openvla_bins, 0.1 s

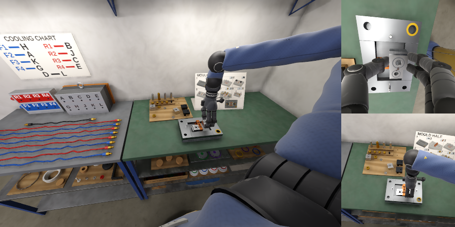R 226 51 722, 3 83 56, 13 55 -82, 37, tips 0 -30 176, 15 30 177, -15 30 178. Base. Head -27 40. Camera 610, 0 -76 -65

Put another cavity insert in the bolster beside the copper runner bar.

128 128 128 128 128 128 38 128 128 128 128 128 128 128 128 128 128 128 128 128 128
